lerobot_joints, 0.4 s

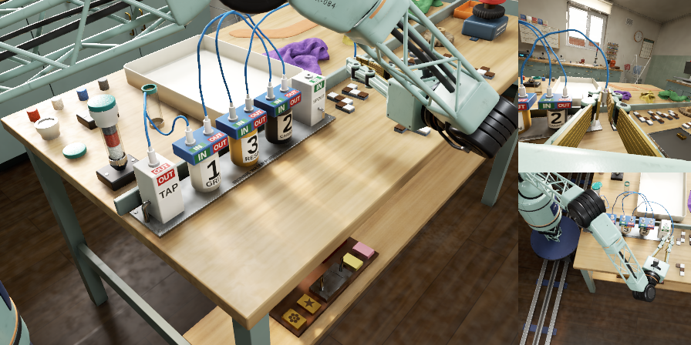R joints 38 68 66 73 100 43, 917 -294 193, 32 94 -8, 95 -32 1, 12. Torso joints 101. Camera 98 -810 641, 55 57 -61, 69 -72 -5
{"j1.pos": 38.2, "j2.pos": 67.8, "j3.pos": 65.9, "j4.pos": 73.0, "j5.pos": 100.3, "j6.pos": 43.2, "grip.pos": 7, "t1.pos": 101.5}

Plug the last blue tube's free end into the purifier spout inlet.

{"j1.pos": 33.8, "j2.pos": 64.4, "j3.pos": 77.6, "j4.pos": 75.8, "j5.pos": 96.6, "j6.pos": 36.8, "grip.pos": 0, "t1.pos": 101.5}
